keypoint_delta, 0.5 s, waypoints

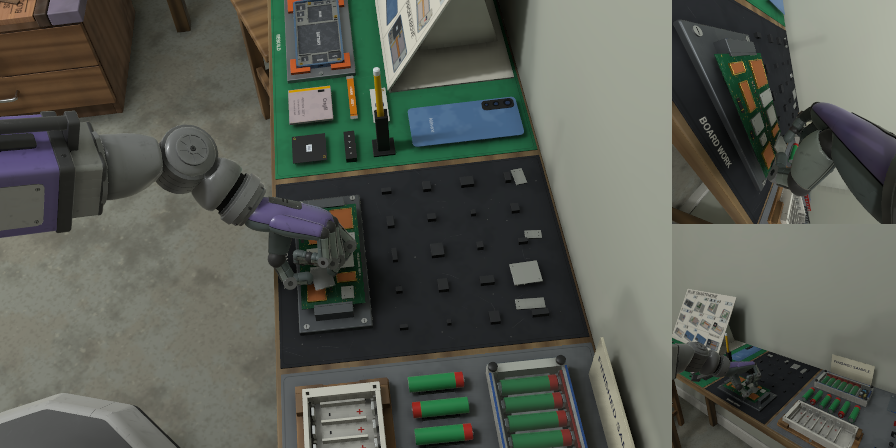R -103 867 543, 20 79 -58, 97 -7 24, 3, tips 18 30 105, 18 63 105, 7 34 76, -8 29 68, -17 30 61. Base. Camera 908, -8 81 59, 99 10 0

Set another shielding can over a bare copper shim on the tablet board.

R499513494483497496475498489t500501498i501495498m500500501r499500500l501501502
